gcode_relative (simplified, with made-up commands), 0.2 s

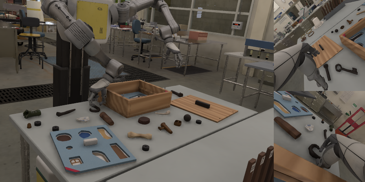R 393 -112 21, 0 -3 -100, -6 -100 3, 15, tips 16 29 122, 18 73 124, 7 47 80, -10 43 71. L 378 484 214, 0 0 -100, -100 0 0, 104, tips 9 10 133, 25 -112 135, 6 -113 135, -11 -113 131. Base. Camera 1471 -844 529, -69 66 -30, 66 74 10

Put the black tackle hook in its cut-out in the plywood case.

T1 G91 G1 X-0.2 Y0.4 Z-13.5 A0.0 B0.0 C0.0 S14.7
